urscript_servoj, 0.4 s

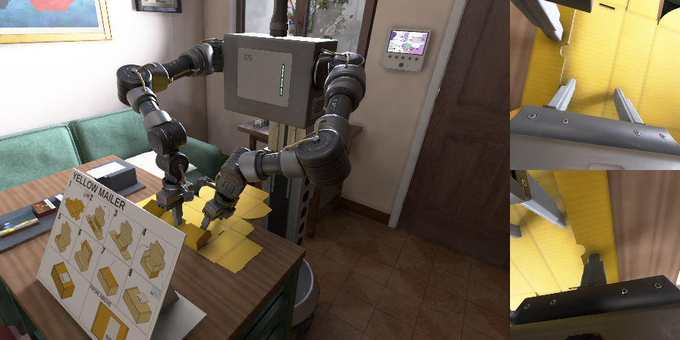R joints 83 5 -114 86 -64 -5 81, 489 -59 32, 0 0 -100, 100 0 0, 0. L joints 71 20 -108 104 -44 -18 73, 412 18 18, 0 -43 -90, -100 1 0, 70. Torso joints 810. Base. Camera 997 584 629, -73 -51 -46, -58 81 4
servoj([1.4403, 0.0872, -1.9965, 1.4944, -1.1224, -0.0928, 1.4129]) # right
rq_move(255) # right
servoj([1.2374, 0.3501, -1.8816, 1.8186, -0.7648, -0.3077, 1.2711]) # left
rq_move(94) # left
set_torso([0.810])
set_base([0.000, 0.000, 0.0000])

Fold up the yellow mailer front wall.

servoj([1.5041, 0.1202, -1.9897, 1.3512, -1.1370, 0.0301, 1.2508]) # right
rq_move(222) # right
servoj([1.2289, 0.3457, -1.8862, 1.8073, -0.7632, -0.3157, 1.2725]) # left
rq_move(93) # left
set_base([0.000, 0.000, 0.0003])
